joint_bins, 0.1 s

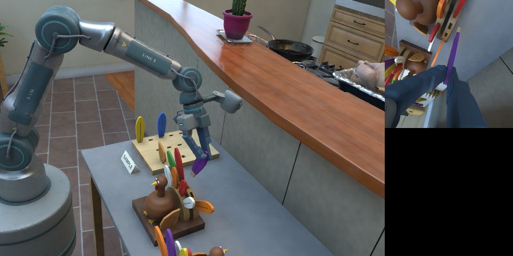R joints 54 19 98 -28 49 74, 307 -531 266, -13 -43 -89, 93 -37 4, 7. Torso joints 49. Base. Camera -542 -868 912, 78 36 -52, 47 -88 9

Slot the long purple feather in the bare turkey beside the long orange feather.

136 132 120 132 136 126 0 128 128 128 128
